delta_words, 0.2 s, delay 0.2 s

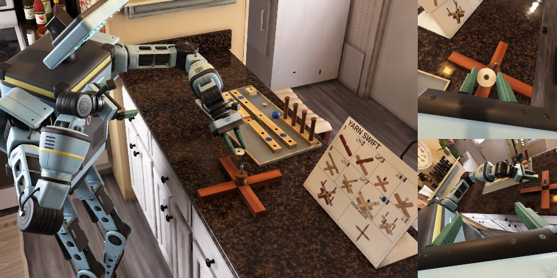R -260 798 1330, 45 40 79, 70 38 -60, 110. L 113 1073 1456, 45 67 -59, -81 2 -59, 39. Base. Camera 1209, 0 58 82, 100 -1 0

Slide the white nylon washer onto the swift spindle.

R right 1 near 1 L right 0 close 10 B476535460
